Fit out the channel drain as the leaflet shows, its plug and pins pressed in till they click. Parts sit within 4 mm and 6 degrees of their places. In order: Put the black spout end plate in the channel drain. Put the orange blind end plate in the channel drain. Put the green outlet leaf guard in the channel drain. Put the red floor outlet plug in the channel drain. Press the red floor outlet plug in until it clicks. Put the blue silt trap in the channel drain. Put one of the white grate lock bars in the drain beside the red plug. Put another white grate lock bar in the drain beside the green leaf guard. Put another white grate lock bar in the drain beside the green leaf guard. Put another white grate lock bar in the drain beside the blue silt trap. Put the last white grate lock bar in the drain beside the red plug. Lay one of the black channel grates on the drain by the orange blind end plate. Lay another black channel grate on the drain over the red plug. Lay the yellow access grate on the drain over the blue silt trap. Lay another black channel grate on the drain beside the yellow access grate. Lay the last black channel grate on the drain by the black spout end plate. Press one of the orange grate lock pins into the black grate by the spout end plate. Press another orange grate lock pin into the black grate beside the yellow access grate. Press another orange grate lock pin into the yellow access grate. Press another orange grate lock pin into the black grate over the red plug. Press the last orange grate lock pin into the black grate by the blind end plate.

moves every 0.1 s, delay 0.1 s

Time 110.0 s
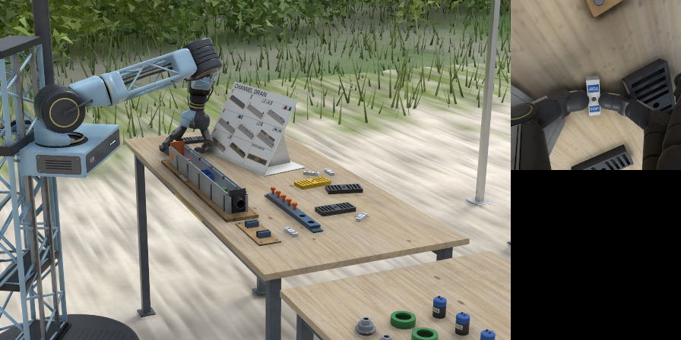C517 R432734999486599502402486514011t500479657i530612667m500513659r470617663e452622941

Rr500503497
Ri500501500r500502498
hold
hold
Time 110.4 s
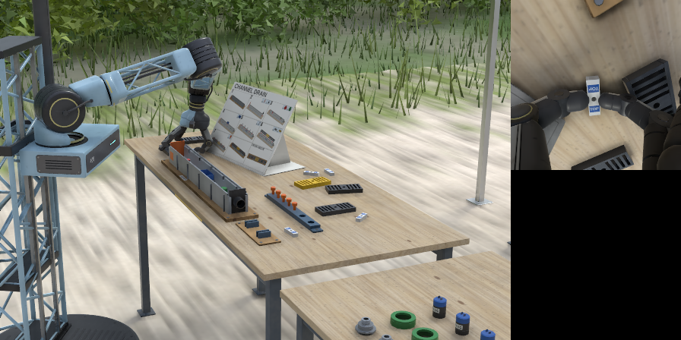C517 R432734999486599502402486514011t500479657i530616664m500513659r470620660e452622942

R502492496500503500500
R506484491500508500500
R514482477500518500500
R523488462500528501500
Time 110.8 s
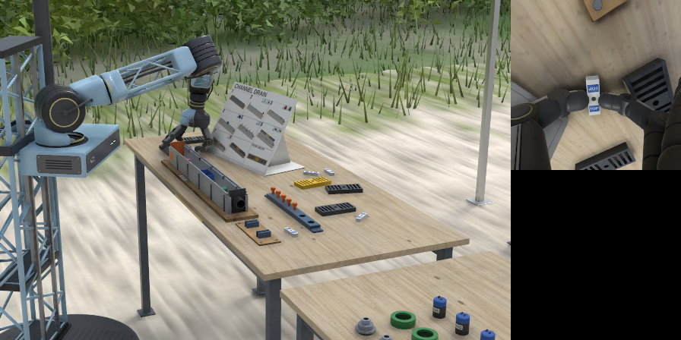C517 R433731999487599502403487519011t500479658i530615665m500513659r470620660e452619940

R530495450500535501500e513471451
R532498447500537501500e511472450
R530502449500536501500e506473455
R527505455500533501500e502476464
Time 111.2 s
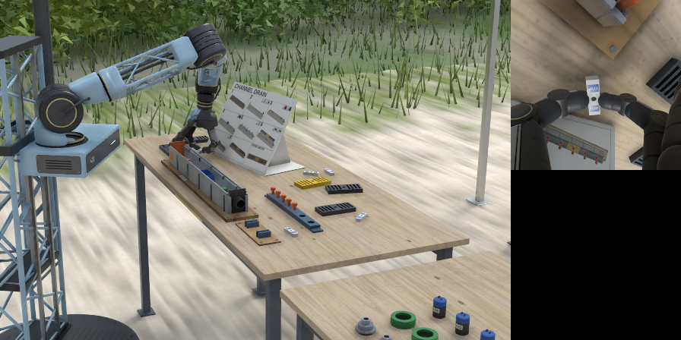C517 R446728999489599509424486564011t500479658i530615665m500513659r470621660e456604918

R519512468500524500500e501487479
R510516483499514500500e502498493
R503513495
hold
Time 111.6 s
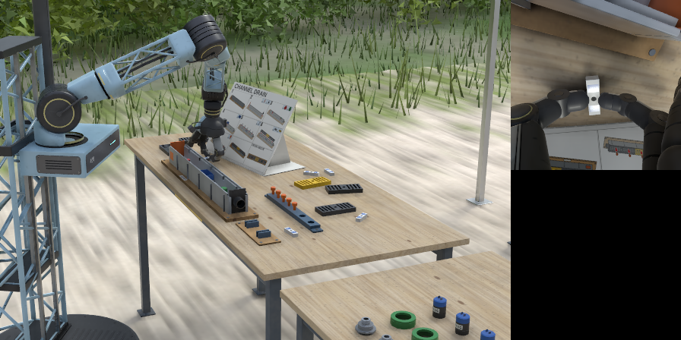C517 R452732999492599512446486583011t500479658i530615665m500513659r470621660e457601912

hold
hold
hold
Rt500502499i500503498m500496498r500499501
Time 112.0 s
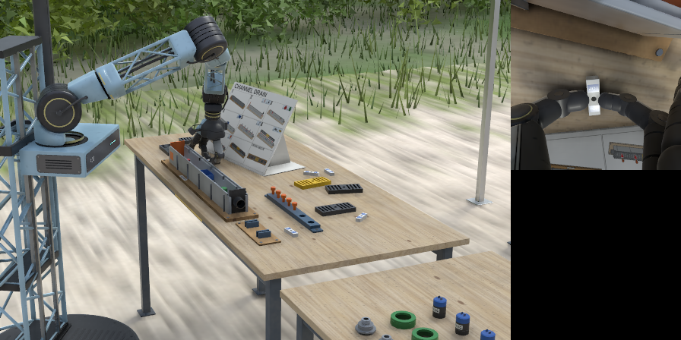C517 R452734999492599511446486583011t500479658i530615665m500513659r470621660e457602913

Rt500500501i500499500m500499500r500501500
Rt500499500i500499500m500501500r500500499
Rr500499500
Rt500499499m500501499r500499500
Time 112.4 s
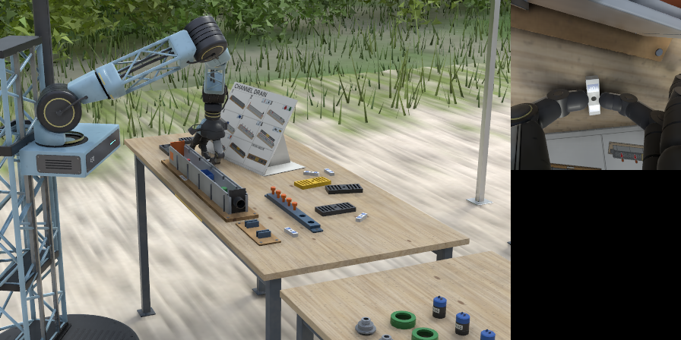C517 R452734999492599511446486583013t500478658i530610669m500514660r470620660e457602913

R500498500500500499500t500498500m500501500
R500489500497497497500t500494500i500507495m500505500
R500481500493494494500t500492500i500510493m500511500r500503498
R499485500492493494500t500491500i500508494m500513500
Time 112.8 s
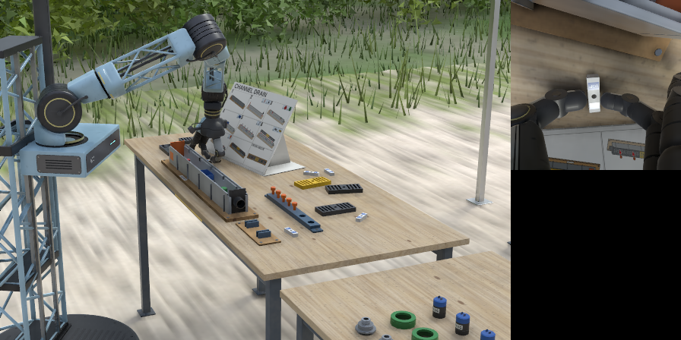C517 R453731999494599509444490582019t500475658i530611668m500517660r470620660e456600914

R500495500494494495500t500495500i500506495m500509500r500503498
R501502499t500498500i500507494
Ri500507494r500501499
Ri500506495
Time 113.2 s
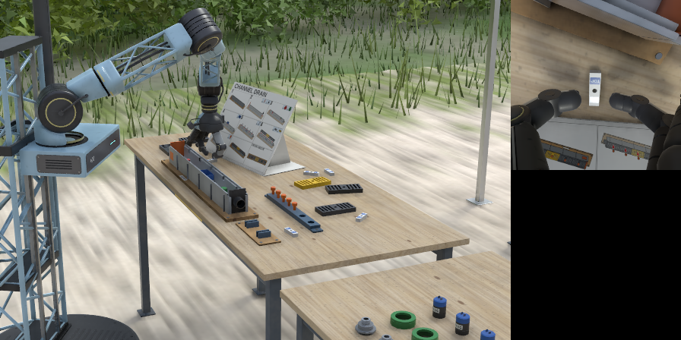C517 R453729999500600502438499579036t500469657i530621660m500528660r470624657e453597919

hold
hold
R500505499499500500500t500505500m500497500
R499510499m500495500
R499513499499499500500t500505500
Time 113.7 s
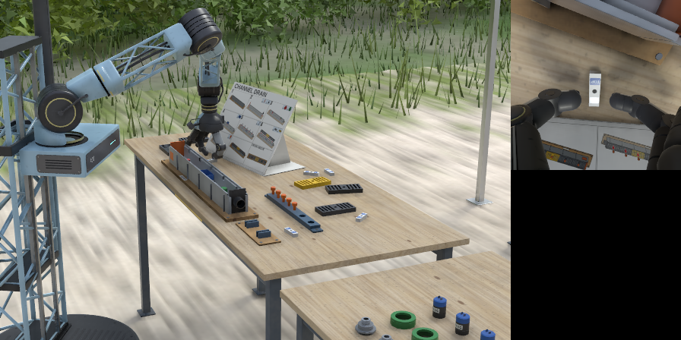C517 R453730999500600501438499579033t500471658i530625657m500527660r470624657e453598920

R499511500t500503500m500495500
R500508500t500503500m500495500
R500506500m500495500
Rt500503500m500495500
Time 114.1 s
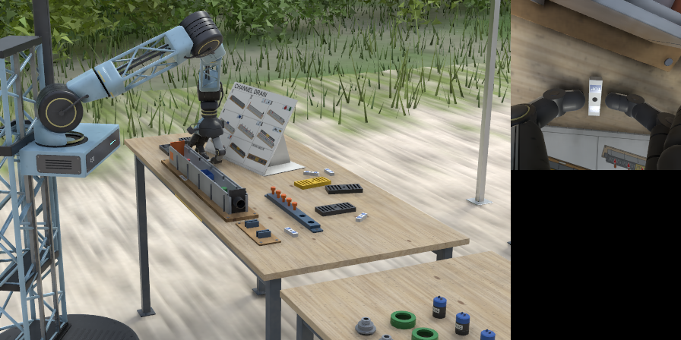C517 R453734999500600500437500578024t500474658i530625657m500522660r470624657e453599921

Rt500503500m500495500
Rt500504500m500495500
Rt500504500m500495500
Rt500504500m500495500
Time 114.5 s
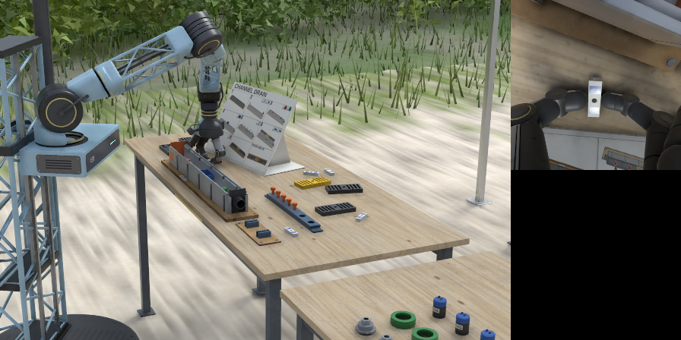C517 R453735999500600500438500578015t500477657i530625657m500516660r470624657e453600922

Rt500499500m500499499
Rt500501499i500498502m500496498r500497503
Rt500503498i500493506m500494496r500493505
Ri500491508r500493506
Rt500505499i500491507m500493497r500492506
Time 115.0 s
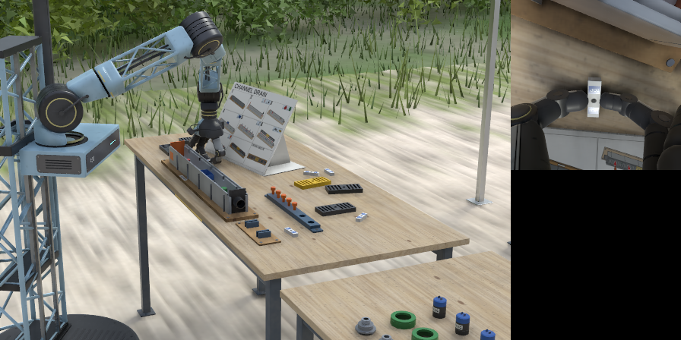C517 R453735999500600500437500578012t500478657i530621660m500514659r470620660e453600922

Ri500491507r500492506
Ri500491507r500492506
Ri500492506m500492497r500492505
Rt500504498r500492505
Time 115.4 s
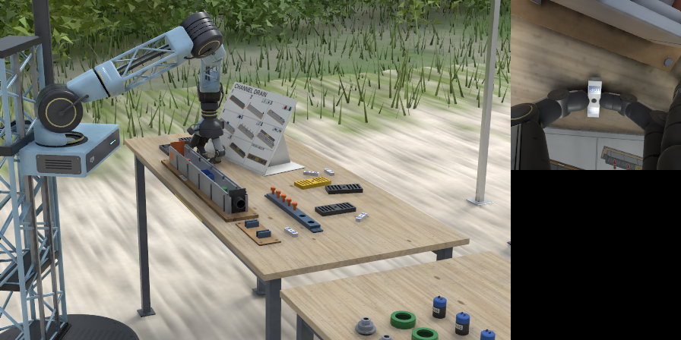C517 R452734999499600501438498578011t500479657i530615665m500514660r470614665e454600921

hold
Rm500492496r500492505
hold
hold
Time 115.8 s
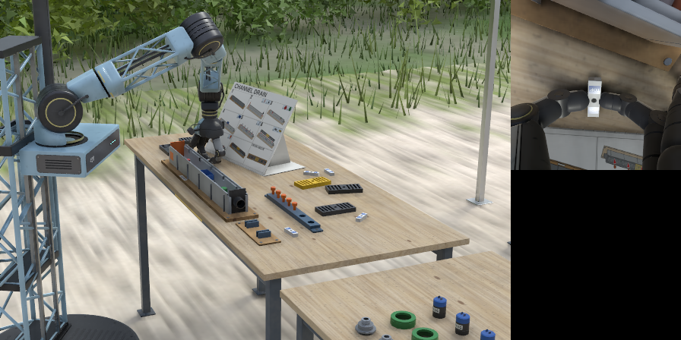C517 R452734999498600502437497578011t500479657i530613666m500514660r470611667e454600920

Ri500505496r500505496
hold
Ri500505496r500505496
Ri500505496r500505496
Ri500505496r500505496
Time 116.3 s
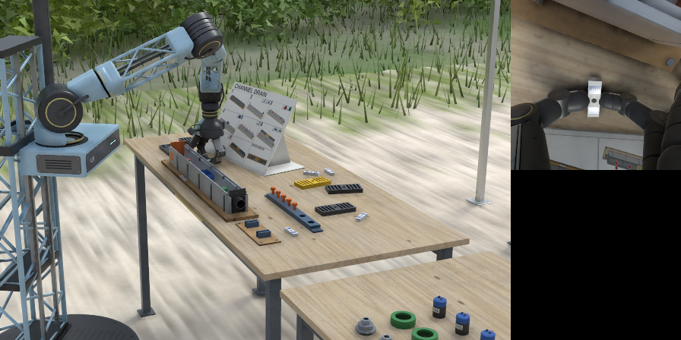C517 R453735999499600501438498578011t500479657i530617664m500514660r470616663e454600921

Ri500505496r500505496
Ri500504497r500504497
hold
hold
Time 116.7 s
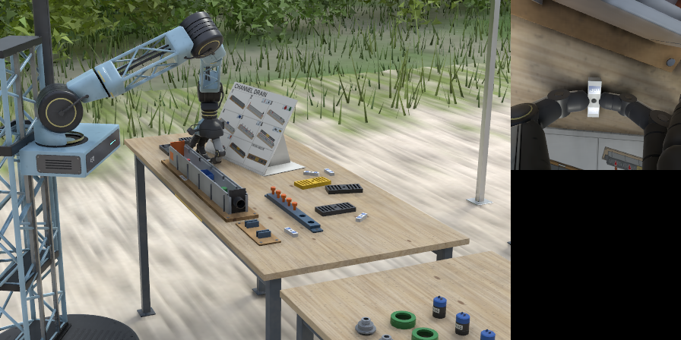C517 R453735999499600501438499578011t500479657i530622660m500513660r470622659e453600921

R499488499r500504497e500496495
R498473498500501501500
R494455495502505504500
R488447489503510507500
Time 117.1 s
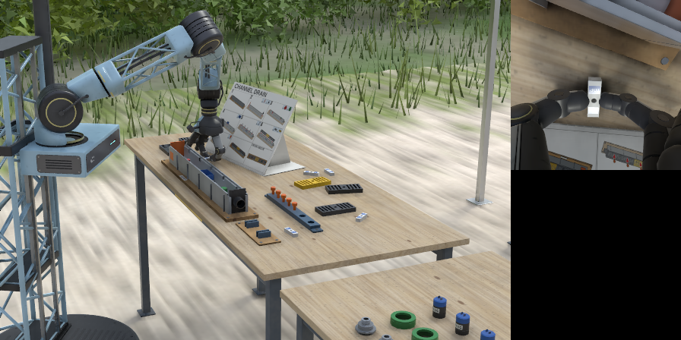C517 R452728999499600501438499579011t500479657i530623658m500514660r470626655e452595917

R474452478504513508500e493467459
R461464467504513509500
R453478461505512509500
R454489463505512508500
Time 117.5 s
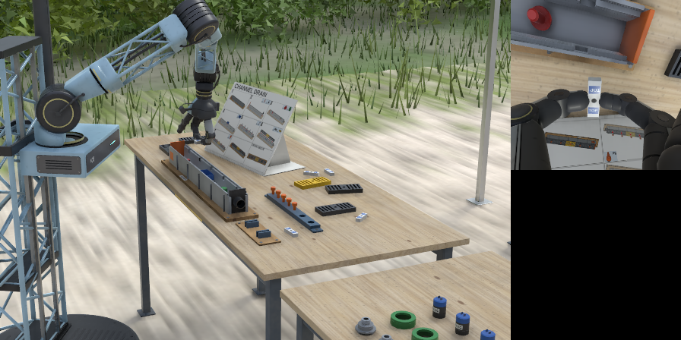C517 R440711999489599508453488587011t500479657i530623658m500514660r470626655e449581900

R465504472503509507500
R480514484502506505500
R493513493
R497506498
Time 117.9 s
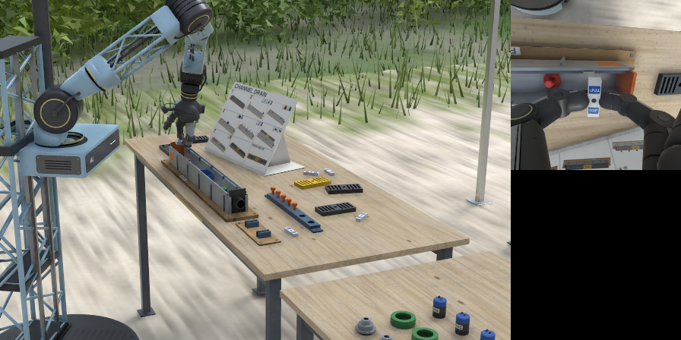C517 R429712998484598514464481591011t500479657i530623658m500514660r470626655e447577894

hold
R500500500
hold
R500501499502500501500
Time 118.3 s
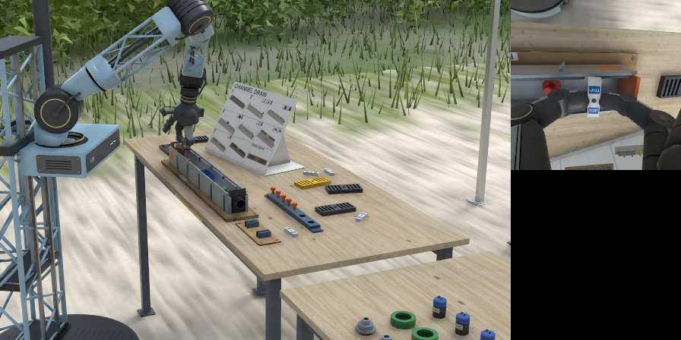C517 R428713998483598514464481591011t500479657i530623658m500514660r470626655e448578894

R501504499505501501500e505505489
R502505499506501501500e506506488
R502504500e504505493
R501504501501500499500e501501500
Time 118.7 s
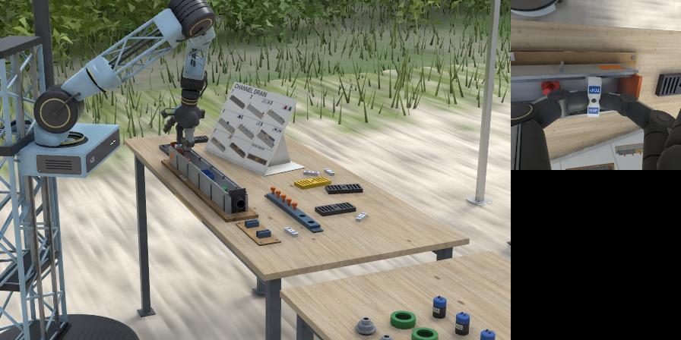C517 R429714998482597519465476591011t500479657i530623658m500514660r470626655e449579891

R500504501501500498500
R500503500502500496500
R499503498503500493500
R499502498503500492500
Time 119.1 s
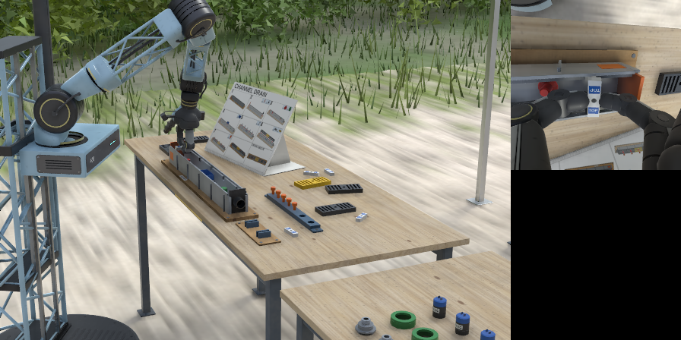C517 R429716998484597521465475590011t500479657i530623658m500514660r470626655e449579892

R500500497
R501501497499500497500
R501503498496500498500
R499504500494500497500
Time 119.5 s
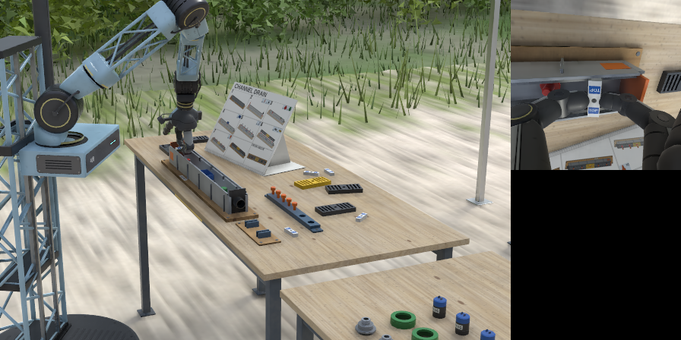C517 R429717997492597523463476590011t500480657i530623658m500514660r470626655e443572896

R500505500493500497500
R500505500493500497500
R500505500494500498500
R500504500496500499500
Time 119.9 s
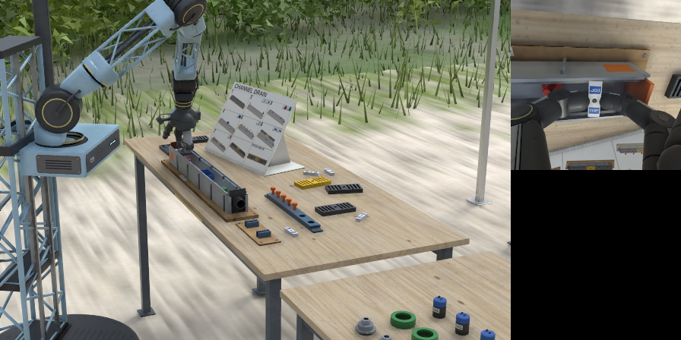C517 R429718998496599515462485591011t500480657i530623658m500514660r470626655e441571902

R500502500498500499500
hold
hold
hold
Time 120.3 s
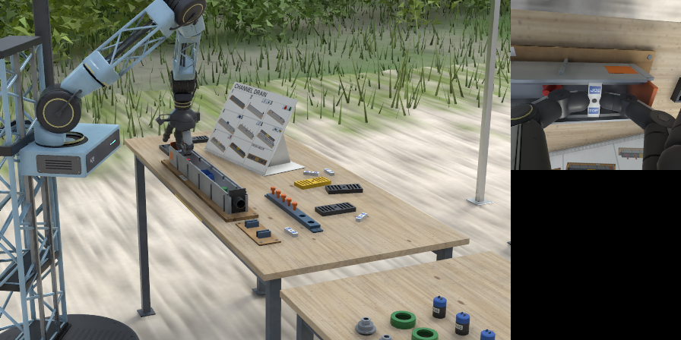C517 R429720998497599511462489592011t500480657i530623658m500514660r470626655e441572905

Rt500502499m500496498
Rt500499500m500499500
R500499499m500501500
Rt500499500
R501500498t500499500m500501499
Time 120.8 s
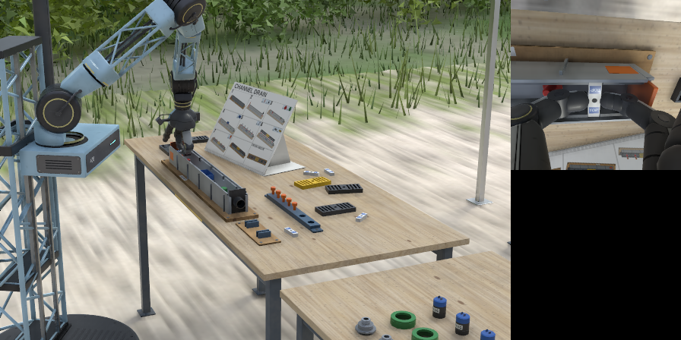C517 R429719998497599511462489592014t500479657i530623658m500516661r470626655e441572905

R501498497t500498500
R501489498t500495500m500505499
R502478497500501500500t500492500i500501499m500510499r500499501
R511473489500507500500t500490501m500514499e493486477
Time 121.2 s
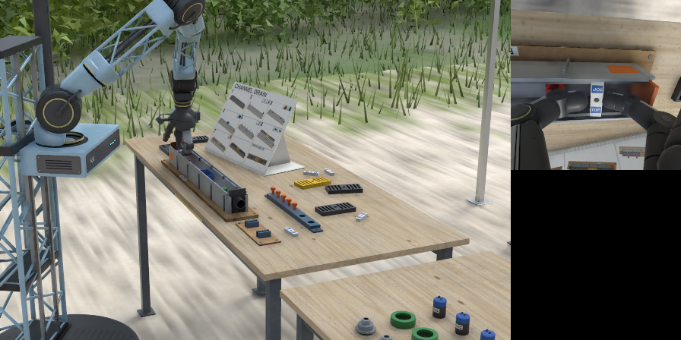C517 R429717997497599511462489592020t500476657i530623658m500519660r470626655e439569903

R523474478500513500500t500493501m500509500e491484470
R537481466499518501500t500497501i500501499m500503500r500499501
R546487458499521501500
R551493453499523500500
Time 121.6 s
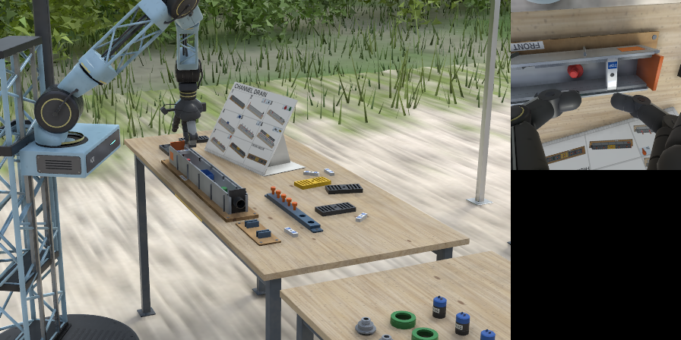C517 R440708987499599511480489597037t500469658i530624657m500529660r470625656e436563889

R551495452499524500500
R550497453498524500500e496495471
R552499453498524500500e498498473
R552500453499523500500
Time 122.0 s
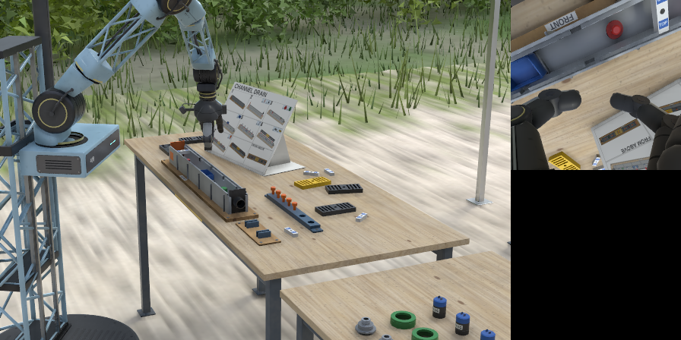C517 R461706968502600509513491599036t500469658i530625657m500529660r470625657e434560877

R551500453499523500500
R551500453499523500500
R551501453498523500500
R551501453499523500500e505507482
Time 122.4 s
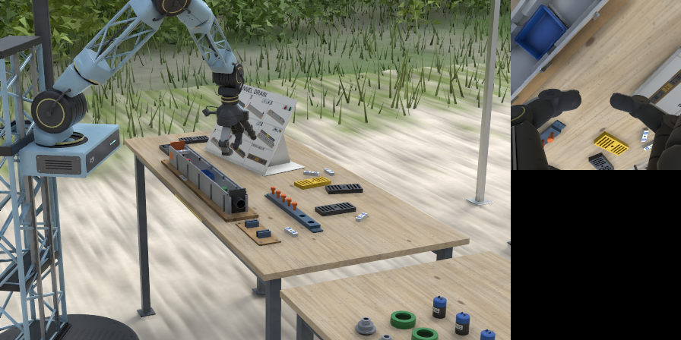C517 R479706952504600508540492591036t500469658i530625657m500529660r470625657e433561870

R551501454499523500500
R551503452499523500500
R551503453499523500500
R551503453499523500500
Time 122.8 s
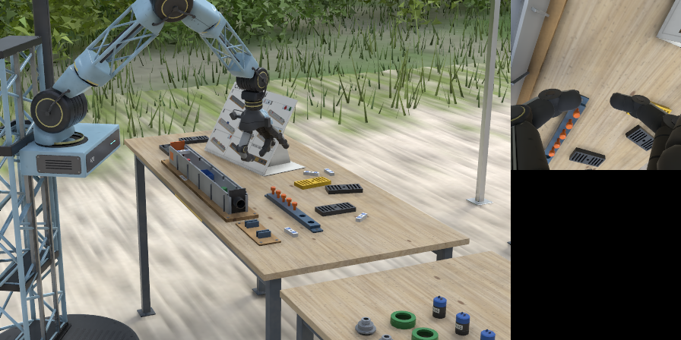C517 R502707931505600505570494571036t500469658i530625657m500529660r470625657e437565862

R551503453499523501500e512518487
R551504454499523501500e514521487
R551505453499523500500
R551505453499523500500
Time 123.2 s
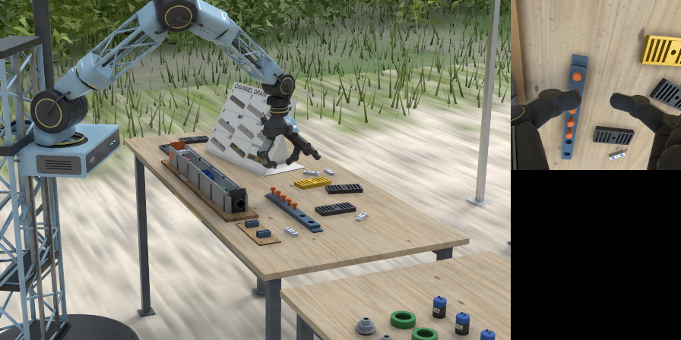C517 R523708912504600502590496544036t500469658i530625657m500529660r470625657e442573857

R551506453500523500500
R552507454500523500500
R552508453499523500500e520533493
R551509454499523500500
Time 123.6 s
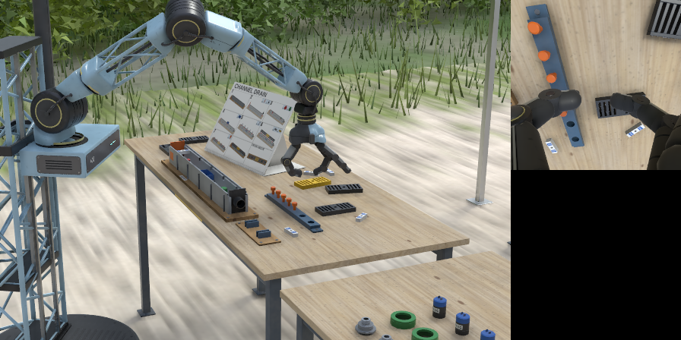C517 R541710895503600501598497517036t500469658i530625657m500529660r470625657e448581855

R550511453500523500500
R549512456500522500500
R547514458500521500500
R542519463500520499500
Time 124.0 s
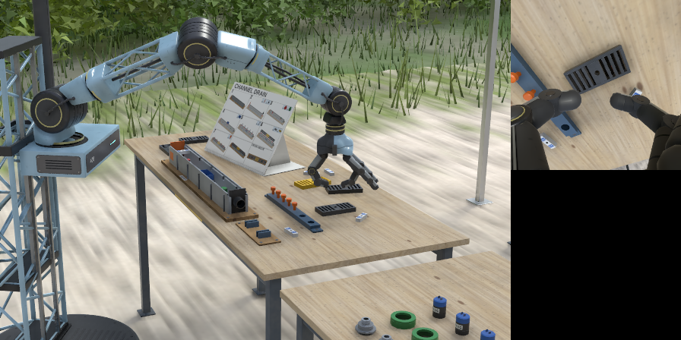C517 R564715875501600500598499481036t500469658i530625657m500529660r470625657e460604854

R536523467499518499500
R529525474499516499500
R519527485499512500500
R509525493500507499500
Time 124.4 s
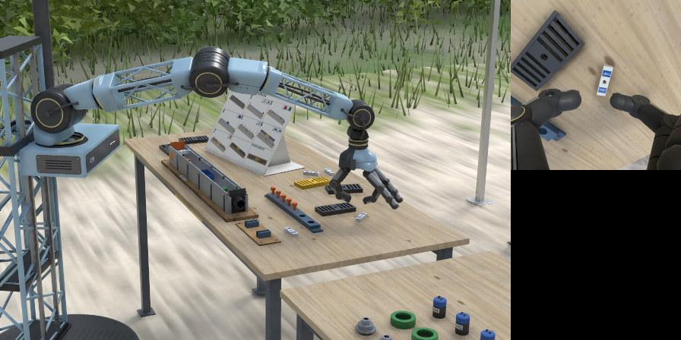C517 R577723863501600500592499460036t500469658i530625657m500529660r470625657e465620856

R503514499500503499500
R501504500
hold
hold
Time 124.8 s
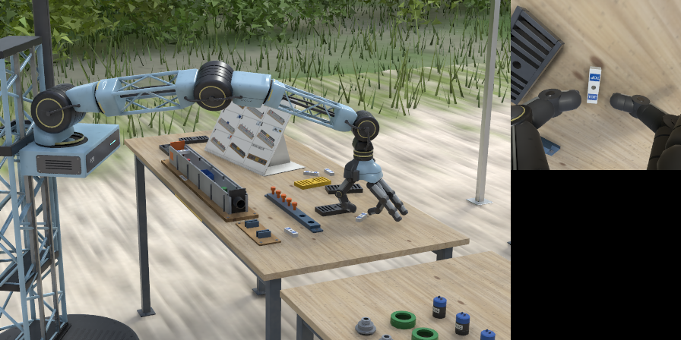C517 R579729861501600500588499453036t500469658i530625657m500529660r470625657e467628857

R500505502499501500500t500503500m500499500
R500510504499503500500t500507500m500496500
R501513505500504500500m500495500
R501511503500503500500
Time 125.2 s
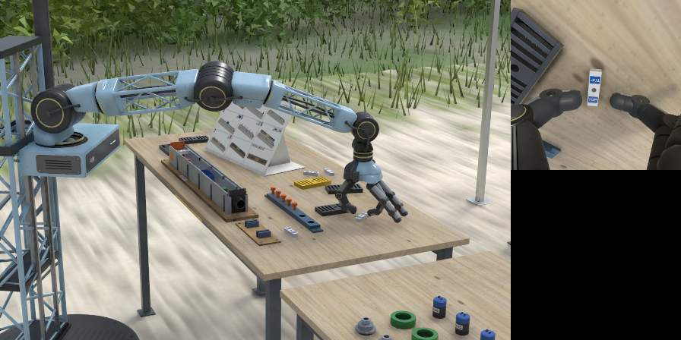C517 R579731862501600499588499452033t500471658i530625657m500528660r470625657e468629858

R500509502m500495500
R499507501t500502500m500495500
R500503500t500502500
R500502499t500503500m500495500
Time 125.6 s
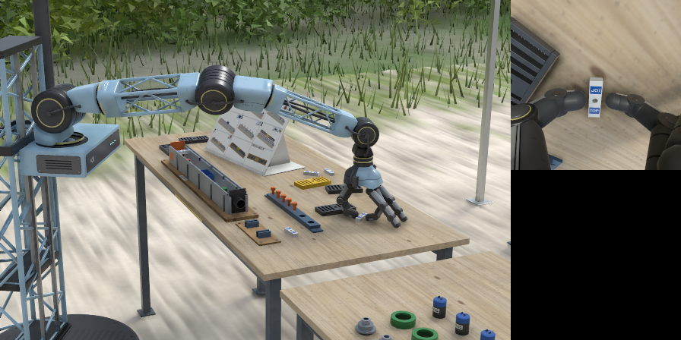C517 R579735863501600499586499450021t500476658i530625657m500521660r470625657e468632859

Rt500503500m500495500
Rt500503500
Rt500503500m500495500
Rt500504500m500495500
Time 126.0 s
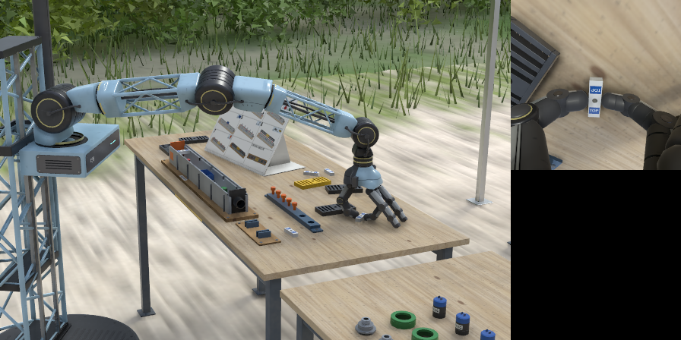C517 R579735863501600499586499450014t500479657i530625657m500516660r470625657e468632859

Rt500499500i500499501m500498499r500499501
Rt500501499i500495504m500496498r500495504
Rt500503498i500493506m500494496r500493506
Ri500492506r500492506
Rt500505499i500492506m500493497r500492506
Ri500492506r500492506
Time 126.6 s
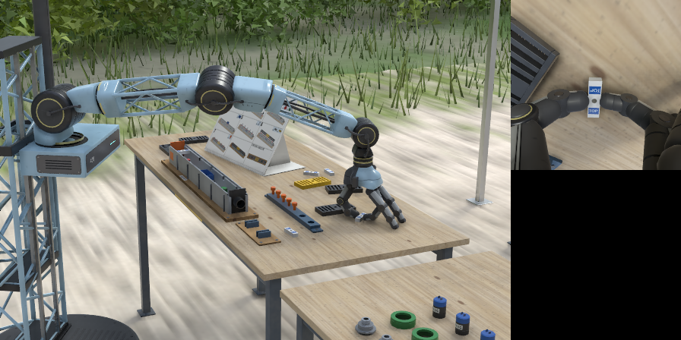C517 R579735863501600499586499450012t500479657i530618662m500514659r470618662e468631859

Ri500492506r500492505
Ri500492505r500492505
Ri500492505r500492505
Ri500492505m500492496r500492505
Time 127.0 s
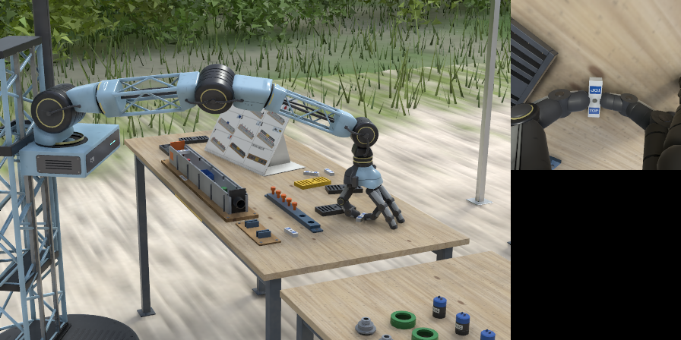C517 R580735863502600498586497450011t500480657i530613666m500515660r470613666e468630859

Ri500492505r500492505
hold
Ri500505496r500505496
Ri500505496r500505496
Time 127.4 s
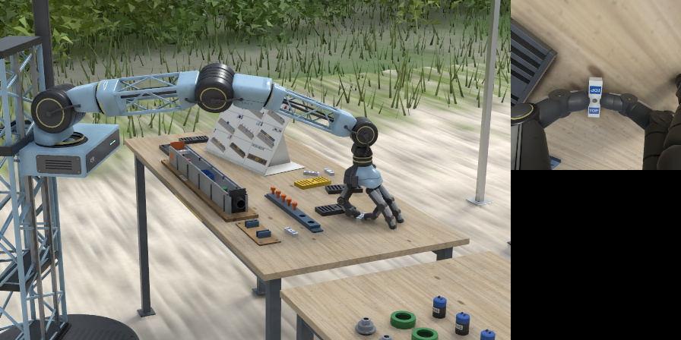C517 R580734863503600498586497450011t500480657i530611667m500515660r470610667e468630859

Ri500505496r500505496
Ri500505496r500505496
Ri500505496r500505496
Rt500503499i500505496r500505496
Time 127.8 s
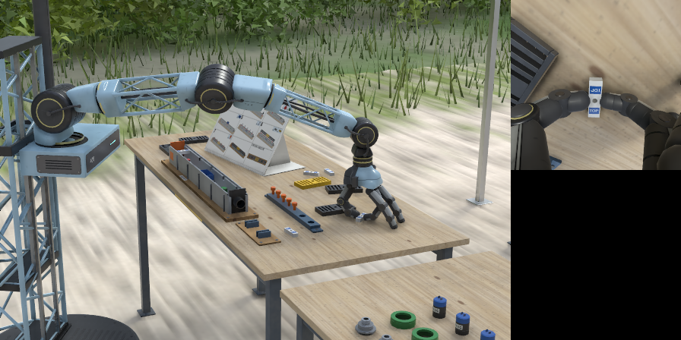C517 R580735863502600499586498450011t500480657i530616663m500515660r470616663e468631859

Ri500504497r500504497
hold
hold
hold
